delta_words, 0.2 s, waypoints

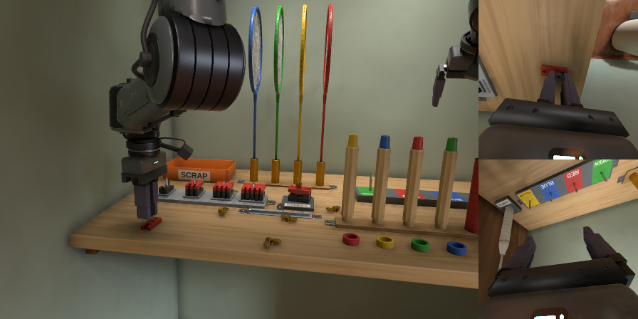R 499 50 832, 18 82 54, -94 -2 34, 94. L -192 281 733, 0 100 0, -33 0 -95, 16. Base. Camera 318, 0 22 97, 100 -1 0

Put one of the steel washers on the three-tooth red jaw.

R right 0 L right 11 up 15 away 28 cw 11 close 3 B500500500
